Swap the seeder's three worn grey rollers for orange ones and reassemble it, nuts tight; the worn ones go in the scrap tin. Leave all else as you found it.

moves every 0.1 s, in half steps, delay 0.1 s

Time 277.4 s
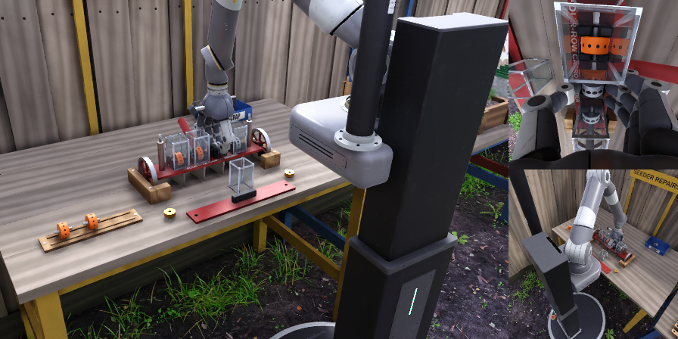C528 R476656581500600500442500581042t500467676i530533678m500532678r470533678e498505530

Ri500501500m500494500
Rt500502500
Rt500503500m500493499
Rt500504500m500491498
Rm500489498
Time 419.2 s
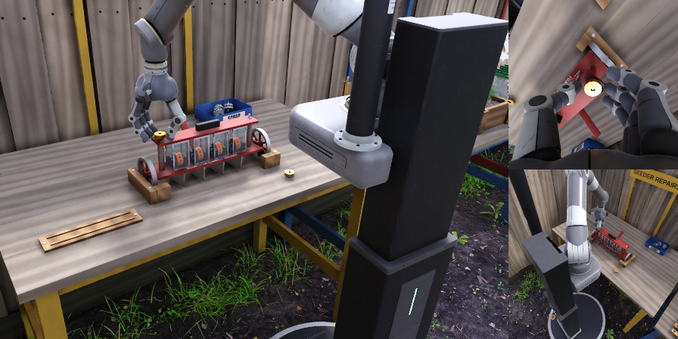C528 R436633552500600500401500515040t500467676i530530678m500530678r470530678e495500505

R500500500500398500500
R500500500500398500500
R503498501500398500500
R502500499500398500500e513496532
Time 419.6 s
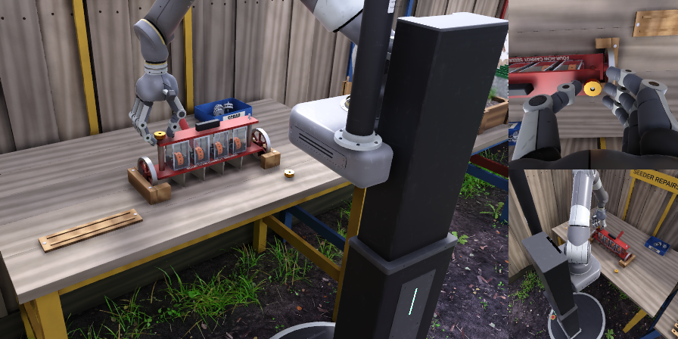C528 R436634552500600500419500441040t500467676i530530678m500530678r470530678e498498513

R500500500500398500500
R500500500500398500500
R501498502500396500500
R501500502500396500500
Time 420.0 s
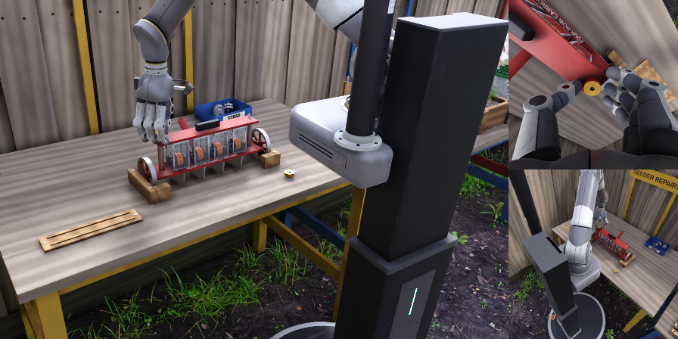C528 R436634552500600500484500401040t500467676i530530678m500530678r470530678e502497521

R498500501500398500500e512502530
R498500501500410500500
R500500500500426500500e512504534
R501500502500452500500
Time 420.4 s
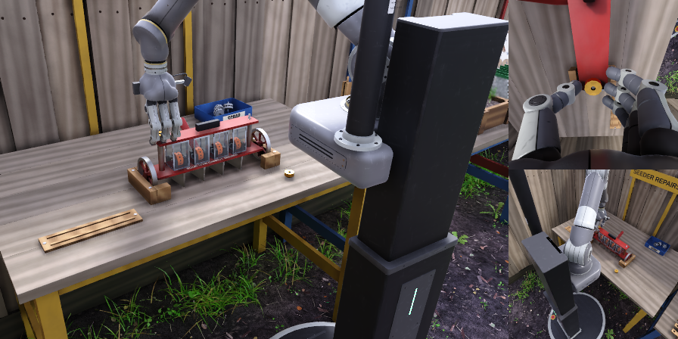C528 R436633553500600500557500418040t500467676i530530678m500530678r470530678e505497528

R501500502500480500500e507502517
hold
hold
Rt500501500i500499500r500499500
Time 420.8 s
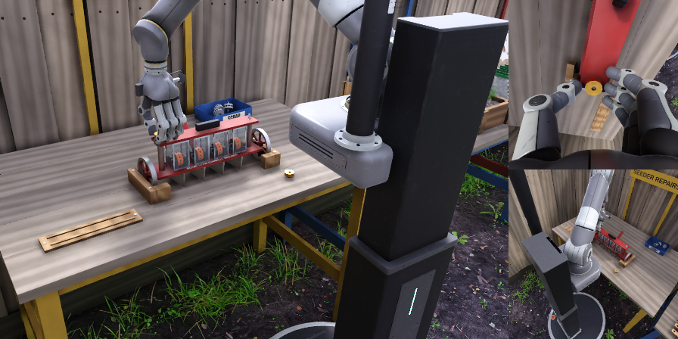C528 R436633553500600500573500432040t500467676i530530678m500530678r470530678e506497533

Rt500505500i500495500m500491500r500495500
Rm500490500r500495500
Rt500505500i500495500m500495500r500495500
Rt500505500i500495500m500501500r500495500
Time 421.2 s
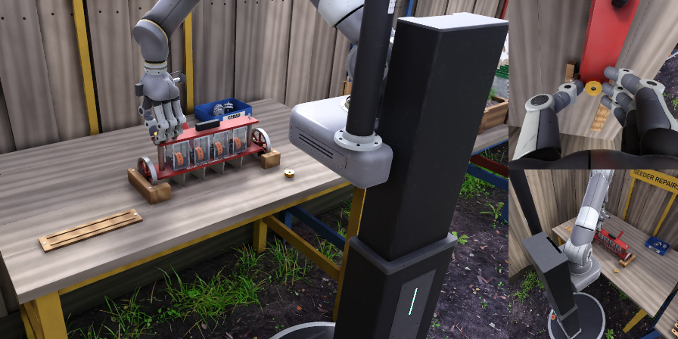C528 R436634553500600500573500432030t500471676i530526678m500524678r470526678e506497533

Rt500505500i500495500m500501500r500495500
Rt500505498i500497499m500496499r500497499
Rt500515494i500493497m500489497r500493497
Rt500524490i500489496m500484495r500489496
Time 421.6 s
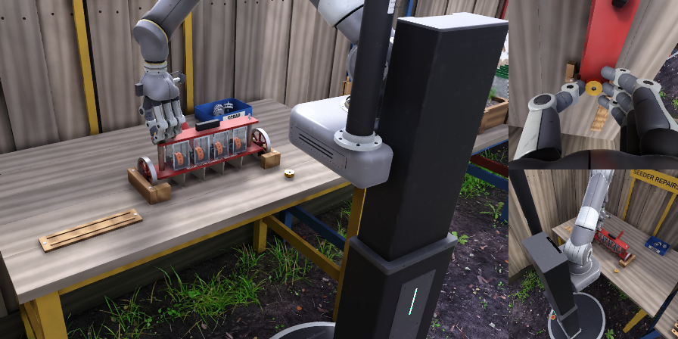C528 R436634553500600500573500432026t500475675i530521678m500525678r470521678e506497533

R500500500500516500500t500520491i500492497m500485495r500492497
R502498499500542500500t500519492i500495498m500483495r500494498
R503498498500570500500t500516494i500499500m500483495r500498500
R503498498500590500500t500513495i500501501m500484496r500501501
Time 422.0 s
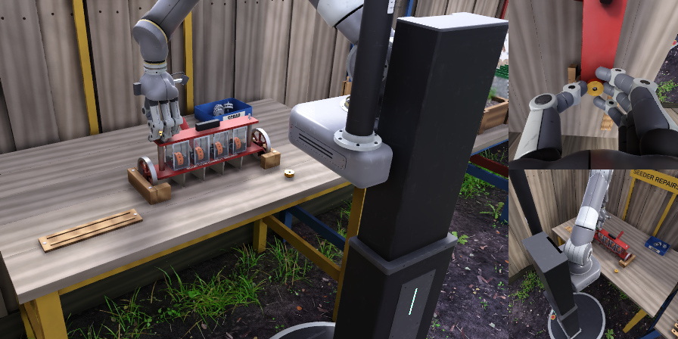C528 R436634553500600500557500418024t500479674i530512674m500525678r470511674e506497532

R505498497500602500500t500512496m500485496
R502498496500604500500t500510497i500502501m500487497r500503501
R502498496500604500500t500509497i500503501m500488497r500503501e484498456
R502498496502604499500t500508497i500503501m500489497r500503501
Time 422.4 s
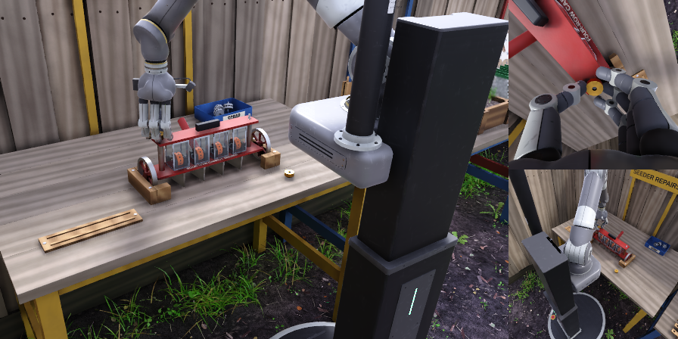C528 R436634553500600499485499401024t500477675i530514675m500525679r470513675e503497526

R502500496502604499500t500507498i500503501m500490497r500503501
R502500496500606500500t500506498m500489497
R501498497500606500500
R501500497500604500500e483506457
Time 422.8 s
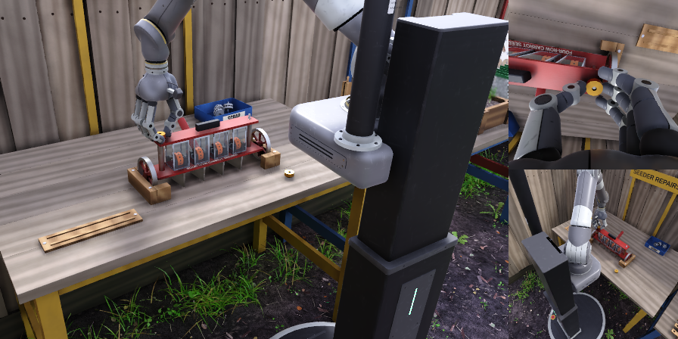C528 R437634553500600500419500441025t500477675i530517676m500525679r470516676e500497517

R501500497500602500500t500508497m500489497
R501500497500602500500
R501500497500602500500
R500498496500602500500
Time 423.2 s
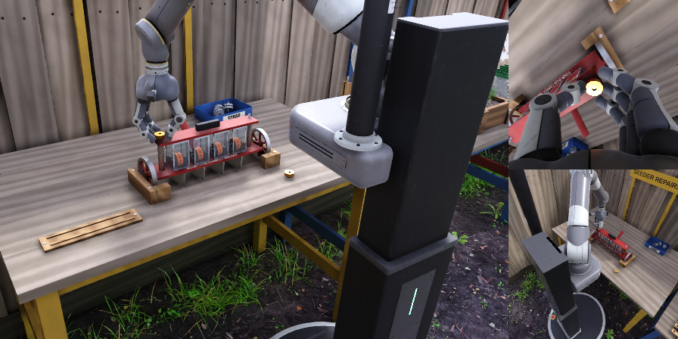C528 R437634553500600500401500516025t500477675i530517676m500525679r470516676e496499509

R498500497500604500500e481518451
R499500498500604500500
R499498498500602500500
R499498498500602500500
